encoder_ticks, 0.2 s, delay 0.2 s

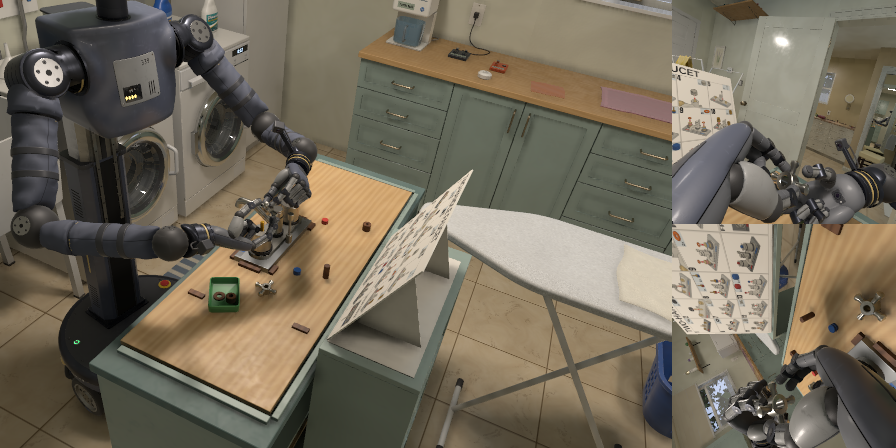R joints 28 29 -29 89 -71 46 -96, 585 -56 1061, 6 89 44, 53 35 -78, 43, tips 15 18 124, 24 76 126, 6 76 126, -10 40 67, -21 39 60. L joints 37 22 -36 91 93 -36 2, 583 -35 1078, -9 -90 -43, -85 29 -44, 8, tips 15 -30 124, 15 -62 125, 7 -45 65, -10 -42 58, -21 -41 53. Torso joints 762. Base. Camera 1205 -856 1774, -39 72 -58, 83 55 12
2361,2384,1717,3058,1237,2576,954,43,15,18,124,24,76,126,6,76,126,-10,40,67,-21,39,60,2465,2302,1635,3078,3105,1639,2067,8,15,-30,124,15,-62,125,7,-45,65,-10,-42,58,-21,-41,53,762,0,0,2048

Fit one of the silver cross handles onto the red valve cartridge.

2368,2380,1708,3063,1226,2567,968,44,15,18,124,24,76,126,6,76,125,-10,40,66,-21,39,60,2465,2301,1635,3077,3106,1639,2066,0,16,-35,123,16,-57,124,7,-45,65,-10,-42,58,-21,-41,53,762,0,0,2048
